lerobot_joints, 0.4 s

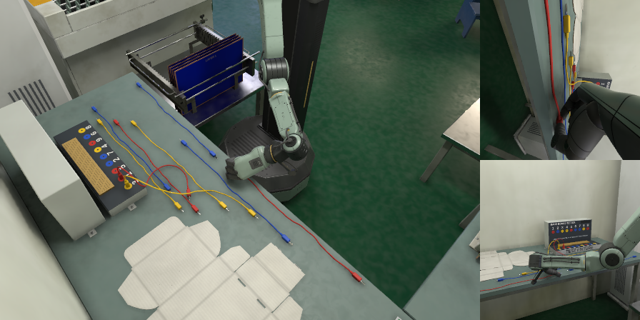R joints -58 28 60 -60 -101 33, 507 311 766, 1 -79 -61, 100 1 0, 0, tips 22 42 128, 24 69 130, 8 52 86, -13 49 76. Torso joints 595. Base. Camera 999 916 1761, -41 -48 -78, -76 66 0
{"j1.pos": -57.7, "j2.pos": 28.4, "j3.pos": 59.8, "j4.pos": -59.8, "j5.pos": -100.7, "j6.pos": 33.4, "grip.pos": 0, "thumb_x.pos": 22.1, "thumb_y.pos": 42.1, "thumb_z.pos": 127.7, "index_x.pos": 24.4, "index_y.pos": 69.2, "index_z.pos": 130.1, "middle_x.pos": 7.9, "middle_y.pos": 52.5, "middle_z.pos": 85.6, "ring_x.pos": -13.5, "ring_y.pos": 48.6, "ring_z.pos": 75.9, "t1.pos": 595.3, "forward.pos": 0.0, "left.pos": 0.0, "turn_left.pos": 0.0}

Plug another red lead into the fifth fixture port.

{"j1.pos": -57.7, "j2.pos": 28.5, "j3.pos": 59.5, "j4.pos": -59.7, "j5.pos": -100.6, "j6.pos": 33.5, "grip.pos": 0, "thumb_x.pos": 25.2, "thumb_y.pos": 62.0, "thumb_z.pos": 116.8, "index_x.pos": 28.7, "index_y.pos": 49.3, "index_z.pos": 118.0, "middle_x.pos": 7.9, "middle_y.pos": 52.6, "middle_z.pos": 78.7, "ring_x.pos": -13.5, "ring_y.pos": 49.6, "ring_z.pos": 70.7, "t1.pos": 595.3, "forward.pos": 0.0, "left.pos": 0.0, "turn_left.pos": 0.0}
